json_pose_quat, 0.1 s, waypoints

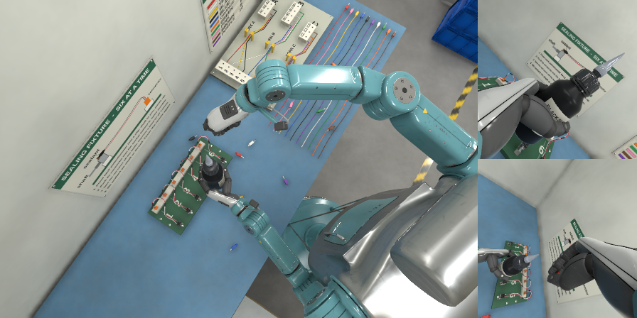R 559 158 385, 8 8 -99, 33 94 10, 0, tips 15 37 124, 21 47 123, 4 56 126. L 532 226 165, 86 -50 -6, -50 -87 0, 44, tips 15 -24 124, 21 -89 125, 5 -78 125. Base. Camera 349 269 1139, 16 -13 -98, -63 -78 0
{"right": {"position": [0.559, 0.158, 0.385], "rotation": [0.035, 0.171, 0.984, 0.046], "gripper": 0.000, "thumb": [0.015, 0.037, 0.124], "index": [0.021, 0.047, 0.123], "middle": [0.004, 0.056, 0.126]}, "left": {"position": [0.532, 0.226, 0.165], "rotation": [0.180, 0.703, -0.188, 0.662], "gripper": 0.044, "thumb": [0.015, -0.024, 0.124], "index": [0.021, -0.089, 0.125], "middle": [0.005, -0.078, 0.125]}, "base": [0.000, 0.000, 0.000]}

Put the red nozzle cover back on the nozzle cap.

{"right": {"position": [0.557, 0.156, 0.387], "rotation": [0.033, 0.170, 0.984, 0.049], "thumb": [0.013, 0.044, 0.122], "index": [0.021, 0.046, 0.123], "middle": [0.004, 0.049, 0.123]}, "left": {"position": [0.530, 0.224, 0.166], "rotation": [0.175, 0.705, -0.191, 0.660], "gripper": 0.029, "thumb": [0.017, -0.041, 0.120], "index": [0.021, -0.084, 0.126], "middle": [0.005, -0.069, 0.123]}, "base": [-0.077, -0.047, -0.196]}
